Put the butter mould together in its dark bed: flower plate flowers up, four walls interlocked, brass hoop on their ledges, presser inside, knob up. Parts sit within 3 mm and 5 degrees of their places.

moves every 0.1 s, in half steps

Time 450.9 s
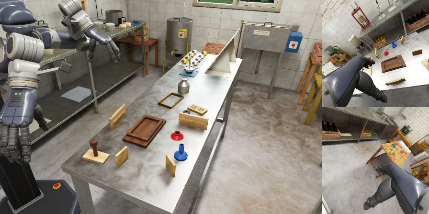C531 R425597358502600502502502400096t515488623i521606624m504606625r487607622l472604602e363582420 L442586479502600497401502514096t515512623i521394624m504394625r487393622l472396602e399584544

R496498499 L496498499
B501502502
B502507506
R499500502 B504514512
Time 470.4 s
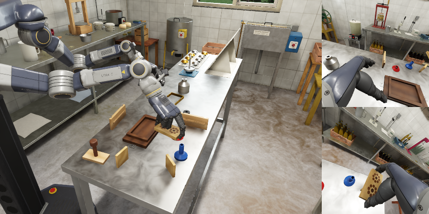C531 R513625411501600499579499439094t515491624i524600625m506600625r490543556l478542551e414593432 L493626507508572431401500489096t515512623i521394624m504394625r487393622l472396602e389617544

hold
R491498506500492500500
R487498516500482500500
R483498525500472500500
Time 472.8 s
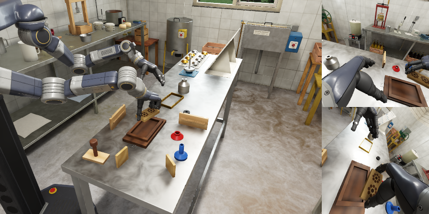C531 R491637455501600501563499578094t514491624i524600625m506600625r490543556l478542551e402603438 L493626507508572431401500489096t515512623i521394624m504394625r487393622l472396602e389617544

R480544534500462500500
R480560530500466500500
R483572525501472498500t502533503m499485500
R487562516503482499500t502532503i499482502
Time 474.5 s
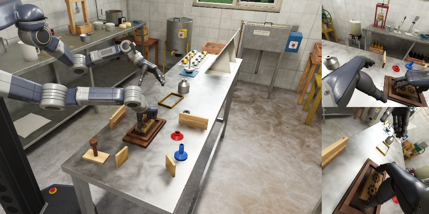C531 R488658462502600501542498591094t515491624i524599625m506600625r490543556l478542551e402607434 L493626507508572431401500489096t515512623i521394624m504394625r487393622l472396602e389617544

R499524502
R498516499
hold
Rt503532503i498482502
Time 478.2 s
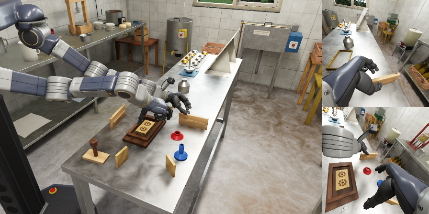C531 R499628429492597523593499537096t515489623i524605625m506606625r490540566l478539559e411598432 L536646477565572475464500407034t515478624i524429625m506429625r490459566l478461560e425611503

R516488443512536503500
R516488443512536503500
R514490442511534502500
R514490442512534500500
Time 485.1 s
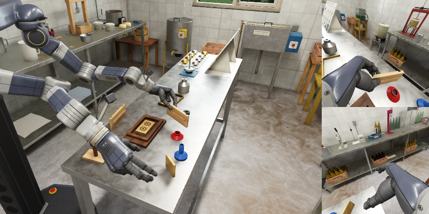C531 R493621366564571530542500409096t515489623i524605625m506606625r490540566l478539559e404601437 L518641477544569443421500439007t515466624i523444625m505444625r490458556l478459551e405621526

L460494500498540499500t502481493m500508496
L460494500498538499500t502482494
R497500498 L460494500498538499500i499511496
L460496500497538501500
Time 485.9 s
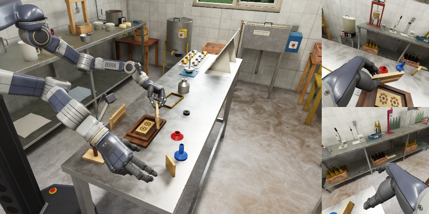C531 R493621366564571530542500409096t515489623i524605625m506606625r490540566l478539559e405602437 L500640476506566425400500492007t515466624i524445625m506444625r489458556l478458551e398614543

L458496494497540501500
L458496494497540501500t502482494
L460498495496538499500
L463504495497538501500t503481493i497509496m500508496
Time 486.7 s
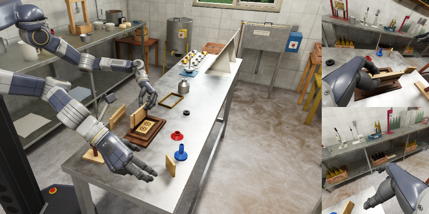C531 R493621366564571530542500409096t515489623i524605625m506606625r490540566l478539559e405602437 L485643475470563429408500539007t515466624i523444625m507444625r489458556l478458551e401614541

L494506498500504500500t503480493
Lm499509496
hold
hold
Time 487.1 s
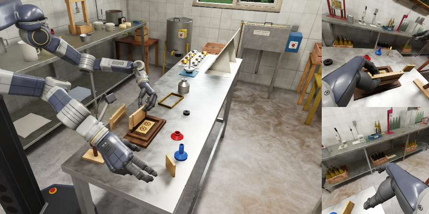C531 R493621366564571530542500409096t515489623i524605625m506606625r490540566l478539559e405602437 L484644475468563429409500541007t515466624i523444625m507444625r489458556l478458551e401614540

Lt502482494i498510496m499508497
hold
hold
Lt503483494m499507496
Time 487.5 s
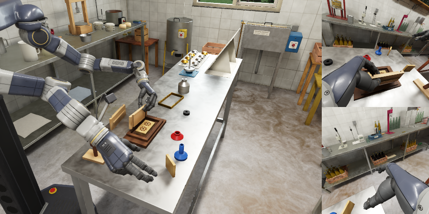C531 R493621366564571530542500409096t515489623i524605625m506606625r490540566l478539559e405602437 L484644475468563429409500541007t515466624i523444625m506444625r489458556l478458551e401614540

Lt502484494i498509496
Lt502485495
Lt502484495m500506497
Lt503481493i498510496m500507497
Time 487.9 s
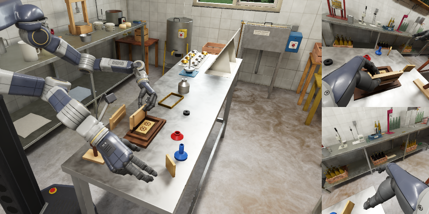C531 R493621366564571530542500409096t515489623i524605625m506606625r490540566l478539559e405602437 L484644475468563429409500541007t515466624i523444625m506444624r489458556l478458551e401614540

L499502497499498502500t503480493i498511496m499508497
L499506497497496501500
L499506497m499508496
L500504500500498500500
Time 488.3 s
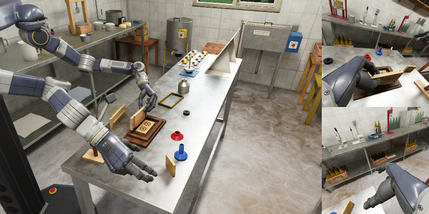C531 R493621366564571530542500409096t515489623i524605625m506606625r490540566l478539559e405602437 L485645475469562428408500539007t515466624i523444625m505444625r489458556l478458551e401615540

L498506499t502482494i498511496
L498510499e503498499
L498514499t502483494i499510496m500507497e503498499
L497514501503500499500m500506497
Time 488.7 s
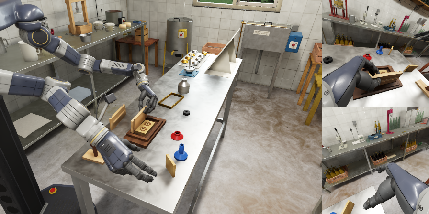C531 R493621366564571530542500409096t515489623i524605625m506606625r490540566l478539559e405601437 L485647475470562428408500539007t517466624i524444626m506445624r489458556l478458551e401615540

L497516498508500498500t501484494
L496516495513500494500t499484494i498509496
hold
L496510502
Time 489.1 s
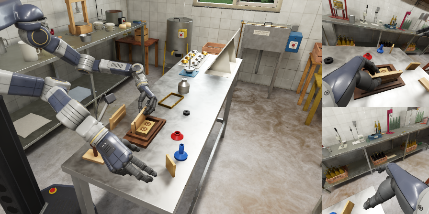C531 R493621366564571530542500409096t515489623i524605625m506606625r490540566l478539559e405602437 L485649474471567431408501539007t518466624i525444625m506444624r489458556l478458551e400615540

Lt497481494i497511496m500507497
L497508501t497480493i497512496m500508497
L497504501i497512495
L497494501499500502500t497481493m499508496
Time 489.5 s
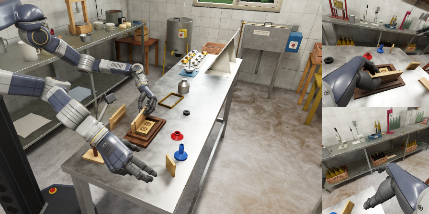C531 R493621366564571530542500409096t515489623i524605625m506606625r490540566l478539559e405602437 L484649474471567431408500539007t518466624i525444625m507444625r489458556l478458551e400615540

L498484503495500504500t497483494i497511496m499507497
L499474504491500503500t497484494i497509496
L499472502491500503500
Lt499485495i498508497m500507497
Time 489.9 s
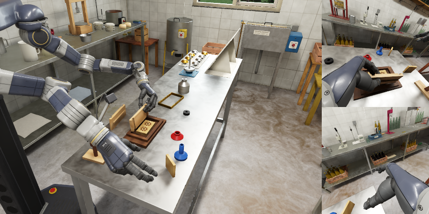C531 R493621366564571530542500409096t515489623i524605625m506606625r490540566l478539559e405602437 L485644475470562428408500539007t514466624i523445625m506443625r489458556l478458551e401615540

L497492498t501485495
Lt501484494
L498498499
hold
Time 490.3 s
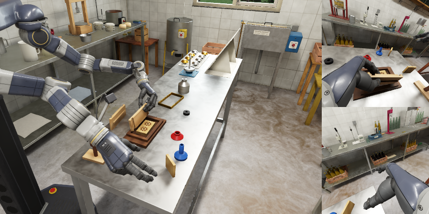C531 R493621366564571530542500409096t515489623i524605625m506606625r490540566l478539559e405602437 L485644475470562428408500539007t514466624i524445625m507443625r489458556l478458551e401614540

hold
hold
Lt502484495m499508496
hold
L498498496
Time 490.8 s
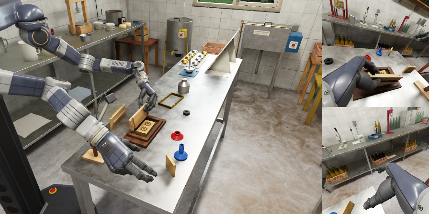C531 R493621366564571530542500409096t515489623i524605625m506606625r490540566l478539559e405602437 L485644475470562428408500539007t515466624i524445625m507444625r489458556l478458551e401614540

hold
hold
hold
L494488494508496498500
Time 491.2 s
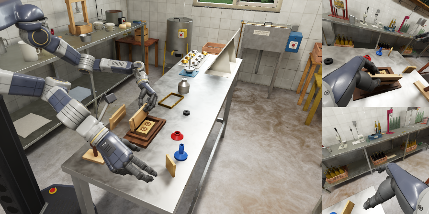C531 R493621366564571530542500409096t515489623i524605625m506606625r490540566l478539559e405602437 L485644475470562428408500538007t515466624i524445625m507444625r489458556l478458551e401614540

L493478488517492497500
L492472487518490498500e501476524
L492476487517492499500
L496492492510496499500t503483494
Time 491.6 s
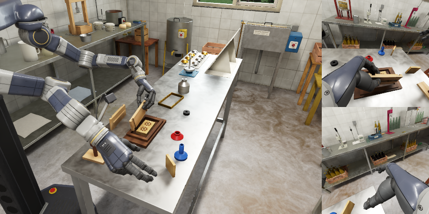C531 R493621366564571530542500409096t515489623i524605625m506606625r490540566l478539559e405601437 L484639473475572435406497533007t515466624i524445625m507444625r489458556l478458551e400610545

L498506496
L498508499
L496506499
L496506499
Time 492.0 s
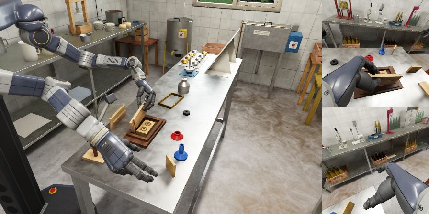C531 R493621366564571530542500409096t515489623i524605625m506606625r490540566l478539559e405601437 L484641473475572435405496532007t515466624i524445625m507444625r489458556l478458551e400611544

L496510499
L497510498
L498510499
L498514499
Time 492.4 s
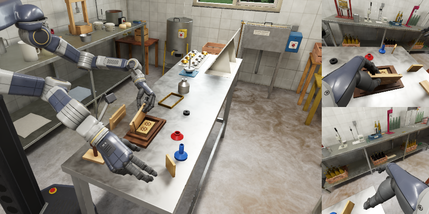C531 R493621366564571530542500409096t515489623i524605625m506606625r490540566l478539559e405601437 L484644473475572435405497532007t515466624i524445625m507444625r489458556l478458551e399612544

L498520499
L498518499
L499512502
L499510504503500499500
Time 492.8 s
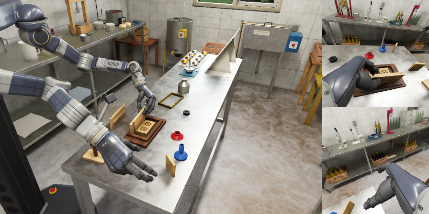C531 R493621366564571530542500409096t515489623i524605625m506606625r490540566l478539559e405601437 L484648473475572435405497532007t515466624i524445625m507443625r489458556l478458551e399614542

L501510503
L501510503
L499508504
L499504502
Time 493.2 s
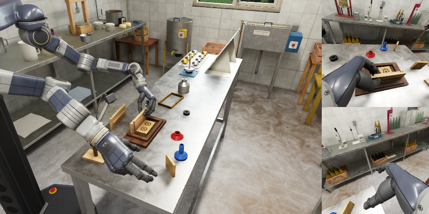C531 R493621366564571530542500409096t515489623i524605625m506606625r490540566l478539559e405601437 L484650475475572436405496532007t515466624i524445625m507443625r489458556l478458551e399614542

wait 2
L497500498t502488496i499506498m499507497
Lt501496499i500502499m500502499
Lt500501500i500499500m500499500
L498498499t500502500i500498500m500498500
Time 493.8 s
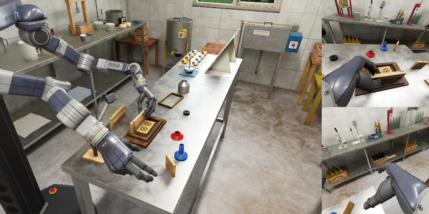C531 R493621366564571530542500409096t515489623i524605625m506606625r490540566l478539559e405601437 L484650474475572436405496532010t515468624i524444625m507442626r489458556l478458551e399614542

L498496499t500503500i500497500m500497500
L498492499t500504500i500496500m500496500
L497480498t500511500i500486500m500488500r500500503l501502503
L496466499t500508500r500501504l500501503e504484512
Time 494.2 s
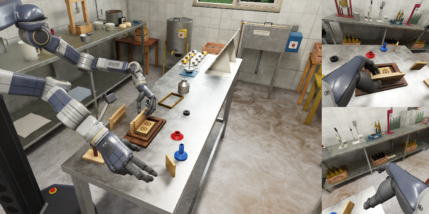C531 R493621366564571530542500409096t515489623i524605625m506606625r490540566l478539559e405601437 L484648474475572436405496532026t515475624i524435625m507434625r490458558l478459553e399614542

L489456502i499491500r500502507l501502505e500482519
L477454509498500499500r500500504l500501502e487488520
L450468522r500500504l500500502
L426484533498500499500l500500502
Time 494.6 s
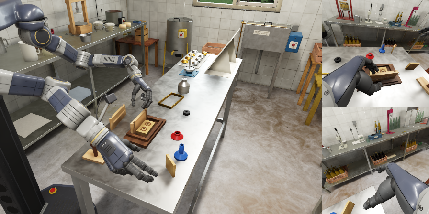C531 R493621366564571530542500409096t515489623i524605625m506606625r490540566l478539559e405601437 L477640478476572435405497532034t515478624i523429625m507429625r490459563l478460556e394612547

L415494538499500497500r500500502
L414502539499502497500e414522508
L421512536498502499500r500501501l501500501e418520501
L432518530498502499500l501500501e426518492
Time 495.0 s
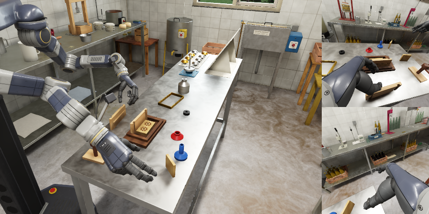C531 R493621366564571530542500409096t515489623i524605625m506606625r490540566l478539559e405602437 L460641487478572434405500532034t515478624i523429625m507429625r490459565l478460558e374617548

L452522519r500501501
L472522510l500500501
L489514502
L496504499500500500500l500501501
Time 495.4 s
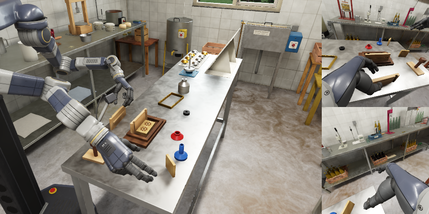C531 R493621366564571530542500409096t515489623i524605625m506606625r490540566l478539559e405601437 L455645489477572434405500532034t515478624i523429625m507429625r490460566l478460559e366620546

hold
L498498499
hold
hold
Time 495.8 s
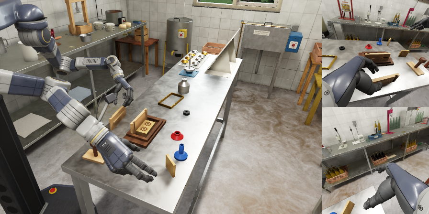C531 R493621366564571530542500409096t515489623i524605625m506606625r490540566l478539559e405601437 L455645489477572434405500532034t515478624i523429625m507429625r490460566l478461560e366620546

hold
hold
hold
hold
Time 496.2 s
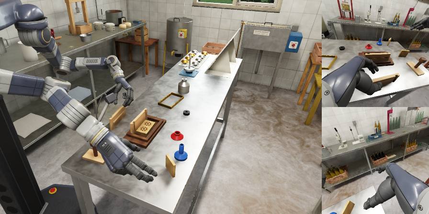C531 R493621366564571530542500409096t515489623i524605625m506606625r490540566l478539559e405601437 L455645489477572434405500532034t515478624i523429625m507429625r490460566l478461560e366620546

hold
hold
L498518499
L500536500
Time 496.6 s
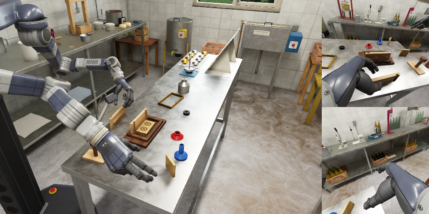C531 R493621366564571530542500409096t515489623i524605625m506606625r490540566l478539559e405601437 L455648489477572434405500532034t515478624i523429625m507429625r490460566l478461560e366620545

L500538500
L498530499
L498516499
hold
